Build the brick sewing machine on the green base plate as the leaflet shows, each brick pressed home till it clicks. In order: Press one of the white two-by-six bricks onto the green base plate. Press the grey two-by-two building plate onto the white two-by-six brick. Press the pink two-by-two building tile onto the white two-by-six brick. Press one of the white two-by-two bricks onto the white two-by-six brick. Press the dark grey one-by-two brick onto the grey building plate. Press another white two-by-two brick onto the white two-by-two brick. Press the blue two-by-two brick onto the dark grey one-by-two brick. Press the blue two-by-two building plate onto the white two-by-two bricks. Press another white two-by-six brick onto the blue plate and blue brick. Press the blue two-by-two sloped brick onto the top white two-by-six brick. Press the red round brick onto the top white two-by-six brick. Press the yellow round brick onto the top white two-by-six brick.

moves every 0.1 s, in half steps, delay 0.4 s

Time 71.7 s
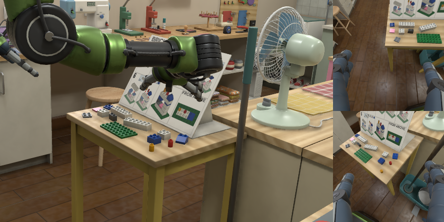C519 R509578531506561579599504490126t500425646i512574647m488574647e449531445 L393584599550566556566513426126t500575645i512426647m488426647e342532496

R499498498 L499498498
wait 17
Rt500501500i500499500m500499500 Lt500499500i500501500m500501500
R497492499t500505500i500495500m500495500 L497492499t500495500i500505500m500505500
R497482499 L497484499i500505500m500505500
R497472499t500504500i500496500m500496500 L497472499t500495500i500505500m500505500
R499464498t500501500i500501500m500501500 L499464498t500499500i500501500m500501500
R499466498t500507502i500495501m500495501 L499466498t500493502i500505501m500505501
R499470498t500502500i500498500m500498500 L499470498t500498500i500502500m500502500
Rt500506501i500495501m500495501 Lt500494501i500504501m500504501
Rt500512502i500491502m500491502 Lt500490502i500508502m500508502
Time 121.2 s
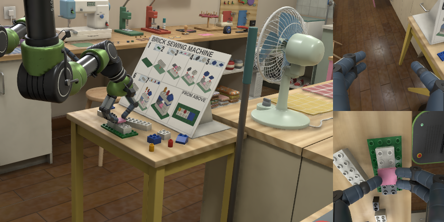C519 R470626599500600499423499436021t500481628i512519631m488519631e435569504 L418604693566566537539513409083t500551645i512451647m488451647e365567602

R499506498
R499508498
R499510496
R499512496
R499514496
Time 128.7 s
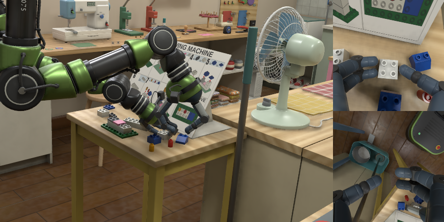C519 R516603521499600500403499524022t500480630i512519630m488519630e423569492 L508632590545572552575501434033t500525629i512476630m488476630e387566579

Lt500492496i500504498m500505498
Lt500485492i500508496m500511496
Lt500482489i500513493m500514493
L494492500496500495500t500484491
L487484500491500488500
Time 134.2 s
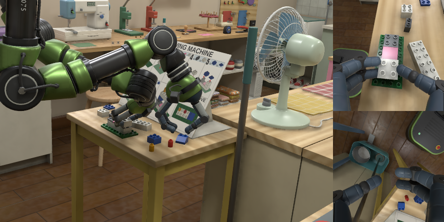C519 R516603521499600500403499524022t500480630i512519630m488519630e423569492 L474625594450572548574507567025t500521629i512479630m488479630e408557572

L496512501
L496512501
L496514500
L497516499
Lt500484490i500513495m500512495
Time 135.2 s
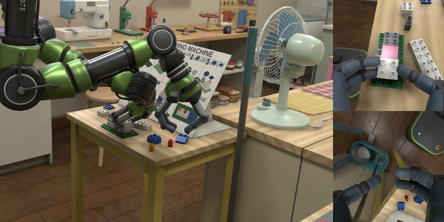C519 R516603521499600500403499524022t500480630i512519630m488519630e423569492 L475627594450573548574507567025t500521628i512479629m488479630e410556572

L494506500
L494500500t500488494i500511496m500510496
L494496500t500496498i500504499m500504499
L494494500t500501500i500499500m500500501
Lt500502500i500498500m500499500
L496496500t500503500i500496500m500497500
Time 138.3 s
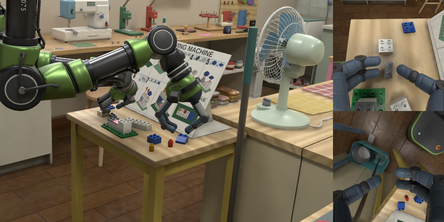C519 R516603521499600500403499525022t500480630i512519630m488519630e423569492 L461625626463577553583502556026t500522629i512479631m488479631e382567582

L498518501500498500500
L500530500
L500536500t500496500i500505500m500504500
L497532499t500495500m500505500
L497522499i500506500m500505500
L497510499t500495500i500506500m500505500
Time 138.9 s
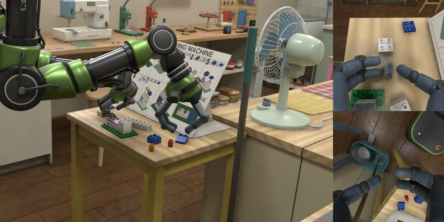C519 R516603521499600500403499524022t500480630i512519630m488519630e423569492 L461627626463577553582501557026t500522629i512479631m488479631e382567582

Lt500495500i500506500m500505500
Lt500495500i500506499m500505500
Lt500499500i500501499m500501500
Lt500494496i500505497m500504497
Lt500488491i500510493m500509494
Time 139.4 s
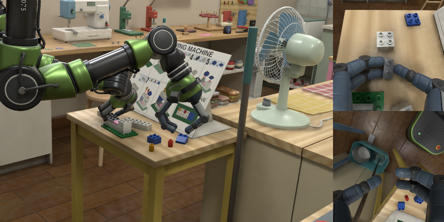C519 R516603521499600500403499524022t500480630i512519630m488519630e423569492 L461632626462576552582501557013t500516629i512486631m488485631e384567582

Lt500484488i500513492m500513493
Lt500486490
L497496497503504497500t500487493i500514492m500513493
L498492494505510492500t500489495m500514492
L498486490510518488500
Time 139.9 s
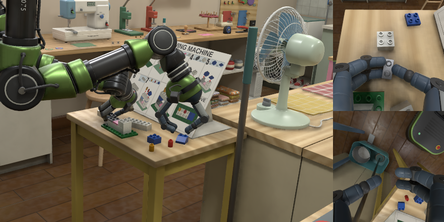C519 R516603521499600500403499525022t500480630i512519630m488519630e423569492 L461632626463577552582501557009t500513627i512487631m488486630e384567582

L499480485515524482500
L498478484518530480500
L496474484518532479500
L498472484518536479500
L498470484518536479500
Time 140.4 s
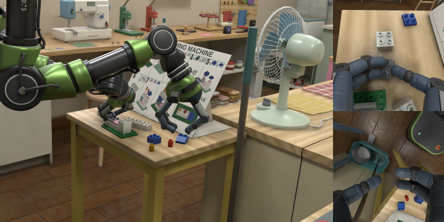C519 R516603521499600500403499524022t500480630i512519630m488519630e423569492 L461631625470576557586495551008t500512626i512488631m488486631e380567582

L498470482520538480500
L496472484518538480500i500514491m500514491
L496474484516540481500
L499478485515542482500
L499482485513542484500
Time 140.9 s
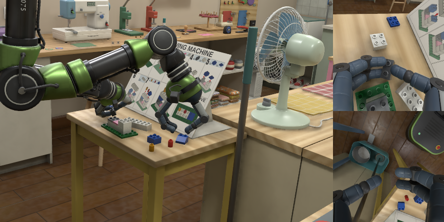C519 R516603521499600500403499525022t500480630i512519630m488519630e423569492 L462625622498570571593476527008t500512627i512488631m488486631e365569581

L499488485513542489500
L498494484510542492500t500490496i500515490m500515491
L498498484507544495500
L499500485506544500500
L499500485504544505500
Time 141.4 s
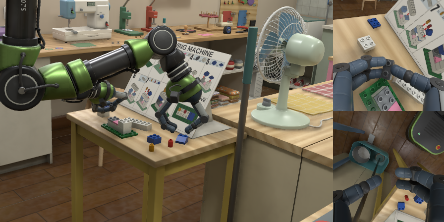C519 R516603521499600500403499525022t500480630i512519630m488519630e423569492 L463620619529560574592462495008t500512627i512488631m488486631e349568582

L499500485503542509500
L501498485502540512500
L503498486504538516500
L501502487502536523500
L501504487502534529500
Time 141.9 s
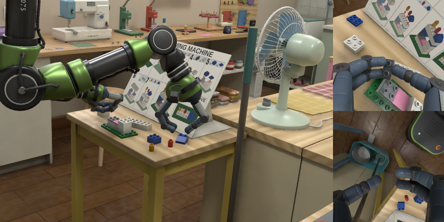C519 R516603521499600500403499524022t500480630i512519630m488519630e423569492 L464620615552556564585462464008t500513627i512488631m488486631e339566580

L500506487503532531500
L501504487505530532500
L501506487506526534500
L503504486508524533500
L504504488507520531500
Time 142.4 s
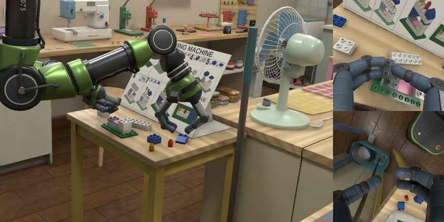C519 R516603521499600500403499525022t500480630i512519630m488519630e423569492 L464620612559563550577475441008t500513628i512488631m488486631e337566575

L502504489508516527500
L503502490506512523500
hold
L499502498
L498502501501502502500t500489496i500515489m500514490
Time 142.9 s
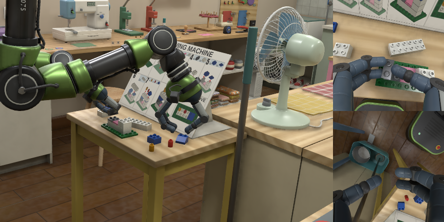C519 R516603521499600500403499524022t500480630i512519630m488519630e423569492 L465622609551574543568496426008t500513628i512488631m488486631e341567576

L498500501
hold
L499498498
hold
hold
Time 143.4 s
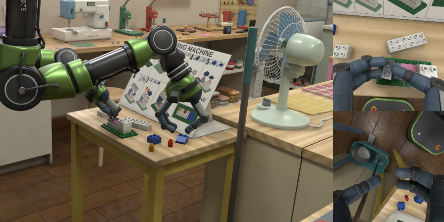C519 R516603521499600500403499524022t500480630i512519630m488519630e423569492 L465623608547577543564504424008t500513628i512488631m488487630e345568577

hold
L498500501507496502500
L498500501511494502500t500487493i500515489m500513492
L497500499511494502500
hold
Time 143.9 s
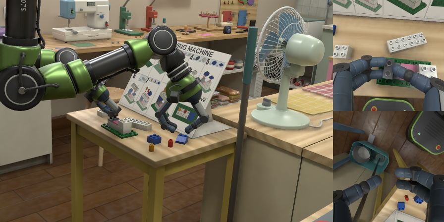C519 R516603521499600500403499524022t500480630i512519630m488519630e423569492 L465622608547577543564504423009t500514629i512488631m488487630e345568577

L497502499502498499500
L499504498
L499506498
L499504498
L497506499
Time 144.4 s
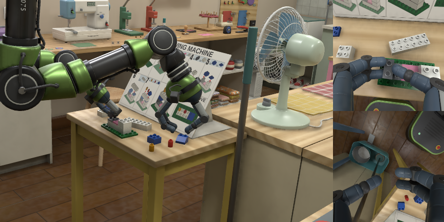C519 R516603521499600500403499525022t500480630i512519630m488519630e423569492 L465623608545575549566509426009t500514629i512488631m488487630e344568578

L497506499
L497510499
L497512499
L497514499
L497512499
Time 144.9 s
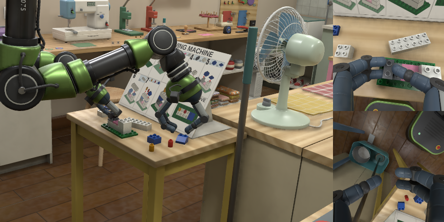C519 R516603521499600500403499524022t500480630i512519630m488519630e423569492 L465624608545575549567509426009t500514629i512488631m488487630e345568578

hold
hold
L498508501
L497504499t500491496i500512492m500510495
L497502499t500497499i500504498m500504499
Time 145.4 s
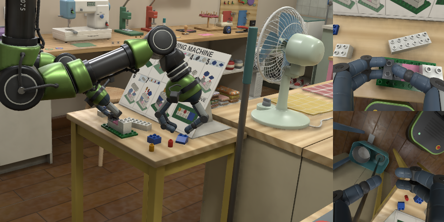C519 R516603521499600500403499524022t500480630i512519630m488519630e423569492 L465625608545574549567508426009t500513629i512488631m488487630e345568578

L498500501t500501500i500499500m500499500
Lt500502500i500498500m500498500
Lt500503500i500496500m500497500
Lt500504500i500495500m500497500
L497500499t500506500i500494500m500495500
Lt500504500m500497500
Lm500498500
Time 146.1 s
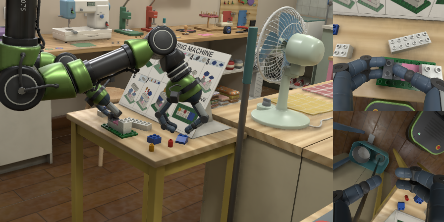C519 R516603521499600500403499525022t500480630i512519630m488519630e423569492 L465625608545575549567509426012t500515629i512487631m488485630e345568578

hold
L498494501
L498488501
L498478501i500501500
L497468499
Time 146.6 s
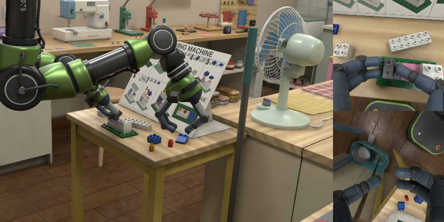C519 R516603521499600500403499525022t500480630i512519630m488519630e423569492 L465625608545575549567509426023t500521629i512480631m488481630e345568578

L495460508t500509500i500491500m500491500
L487456524497500499500
L476462551m500492500
L464476575495500498500
L455498593492498496500
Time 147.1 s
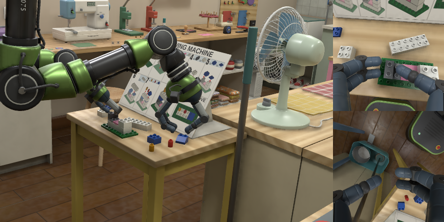C519 R516603521499600500403499524022t500480630i512519630m488519630e423569492 L465621608545575549567509426023t500521629i512481631m488480630e344567578

L452520601492498496500
L455536593494498496500
L463544578497498497500
L474542552497498499500
L485532529
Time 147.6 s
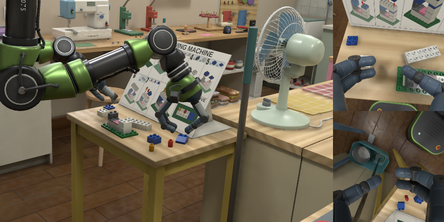C519 R516603521499600500403499524022t500480630i512519630m488519630e423569492 L460616620546576546567505426041t500530629i512471631m488471631e344567573

L493520511
L496510501500500500500
hold
hold
hold
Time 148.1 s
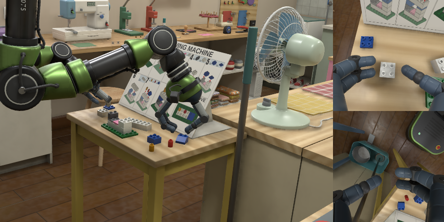C519 R516603521499600500403499525022t500480630i512519630m488519630e423569492 L453624636547577544567501426041t500530629i512471631m488471631e349568570

hold
L499500498
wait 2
L499506498
L499516498
L500528500
L500534500t500496500i500504500m500504500
L500530500i500505500m500505500
L499522498t500495500i500505500m500505500
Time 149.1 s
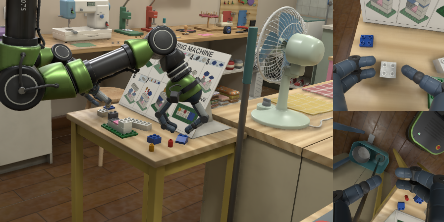C519 R516603521499600500403499524022t500480630i512519630m488519630e423569492 L453625636547577544567501426041t500530629i512471631m488471631e349568571

Lt500496500i500505500m500505500
L499504498t500496500i500505500m500505500
Lt500496500i500505500m500505500
Lt500501500i500505500m500499500
Li500502500m500499500
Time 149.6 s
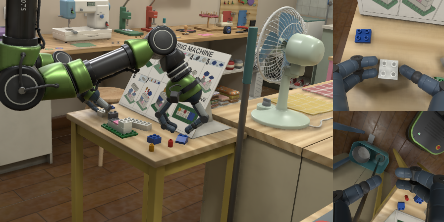C519 R516603521499600500403499524022t500480630i512519630m488519630e423569492 L454632636547577544567501426034t500526629i512475631m488475630e350568572

Lt500493497i500505498m500505498
Lt500486493i500508496m500511496
L497496499t500484492i500510495m500512495
L497492499i500511494
L498484501i500513493m500512494
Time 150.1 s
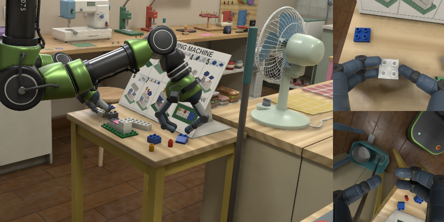C519 R516603521499600500403499524022t500480630i512519630m488519630e423569492 L454632636547577544567501426029t500525629i512480631m488477631e350568572

L500474500m500513494
L501464497
L506456483t500486494
L517450466t500486493i500514492
L531446444m500514493
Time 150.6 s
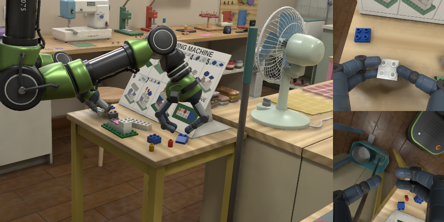C519 R516603521499600500403499525022t500480630i512519630m488519630e423569492 L454631636547577544567501426025t500521627i512480631m488478631e350568571

L541446425501502502500
L550448411
L556454403
L559466399500502500500
L558482398500504500500
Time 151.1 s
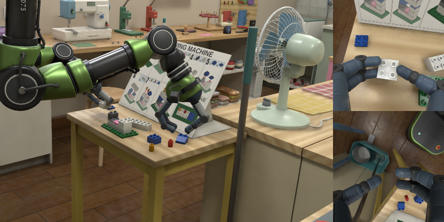C519 R516603521499600500403499525022t500480630i512519630m488519630e423569492 L456622631547577544567502426025t500521627i512480631m488478631e348568571

L555500401
L552514409500504500500
L542522423
L532522441
L518518463
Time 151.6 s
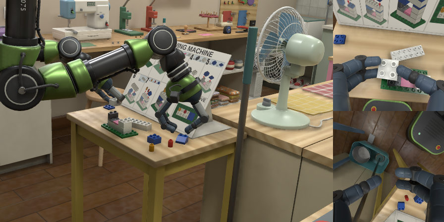C519 R516603521499600500403499525022t500480630i512519630m488519630e423569492 L468614610546577544566503425025t500521627i512480631m488479631e347568577

L506514483500500500500t500486494i500515491
L500508494
L497504499
hold
hold
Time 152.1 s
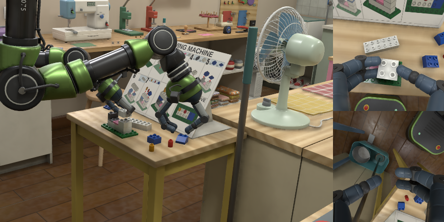C519 R516603521499600500403499524022t500480630i512519630m488519630e423569492 L477618595546577544565503424025t500521627i512480631m488479631e353569581

hold
L497500499503498503500
L497500499508496504500
hold
L497502499
L497504499
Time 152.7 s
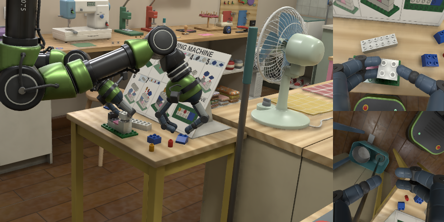C519 R516603521499600500403499525022t500480630i512519630m488519630e423569492 L477619594546577544565504425025t500521628i512480631m488479631e353569581

L497506499
hold
L497504499
L498506501t500487495i500516490
L498508501
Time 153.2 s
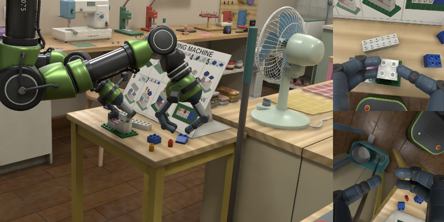C519 R516603521499600500403499524022t500480630i512519630m488519630e423569492 L477620594544576547567507426025t500521628i512480631m488479631e354569581

L497510499
L497512499
L497514499
L497516499
L497516499
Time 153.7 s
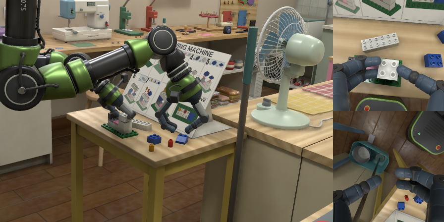C519 R516603521499600500403499524022t500480630i512519630m488519630e423569492 L477621594544576547567507426025t500521628i512480631m488479630e354569581

L497516499
L497516499501500502500
hold
hold
Lt500485491i500514493
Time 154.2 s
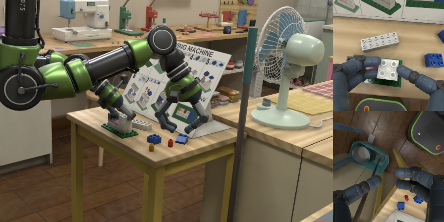C519 R516603521499600500403499524022t500480630i512519630m488519630e423569492 L477622594545576547567507426025t500521628i512480631m488479630e354569581

hold
hold
L496510500
L496504500t500489495i500511495m500511496
L496502500t500496499i500504499m500504499
L496500500t500501500i500499500m500499500
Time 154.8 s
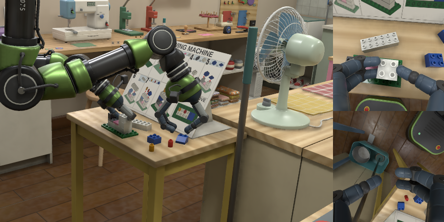C519 R516603521499600500403499525022t500480630i512519630m488519630e423569492 L477622594545576548567507426024t500520627i512479630m488478630e355569581

Lt500502500i500498500m500498500
Lt500503500i500496500m500497500
Lt500503500i500495500m500497500
L498498501t500503500
Li500497500
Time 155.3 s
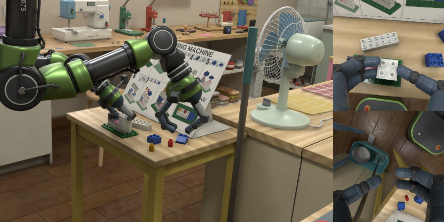C519 R516603521499600500403499525022t500480630i512519630m488519630e423569492 L477622594544576548567508426027t500522627i512479631m488477630e355569581

Lt500501501i500501500m500501500
L499492498t500501502i500501500m500501500
L497484499i500501500
L497472499
L499462498t500504501i500497500m500497500
L514458491499498498500
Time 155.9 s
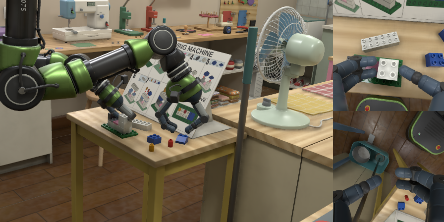C519 R516603521499600500403499524022t500480630i512519630m488519630e423569492 L477622594544576547567508426035t500526627i512473631m488474631e354569581

L533458479499498496500i500497500
L558468466500498494500
L577482455500498494500
L587506447499498492500
L587524447499498492500
